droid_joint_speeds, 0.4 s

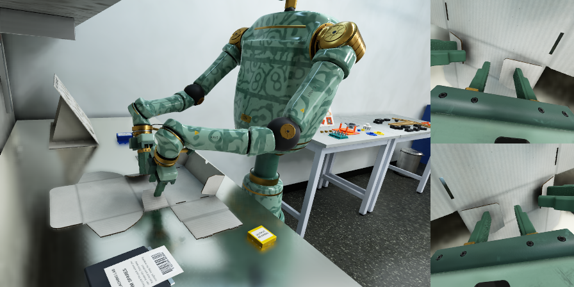R joints 39 8 -40 61 75 -88 49, 504 -50 953, 5 42 -91, -6 91 42, 45. L joints 36 9 -37 64 73 -88 53, 502 62 953, 8 -42 -91, -1 91 -42, 46. Torso joints 529. Base. Camera 721 748 1353, -49 -81 -33, -87 49 10

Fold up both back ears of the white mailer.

[0.02, 0.05, 0.00, 0.12, 0.05, -0.14, 0.12, 0.59, 0.00, 0.05, 0.01, 0.11, 0.06, -0.11, 0.09, 0.59, 0.000, 0.000, 0.000, 0.000]
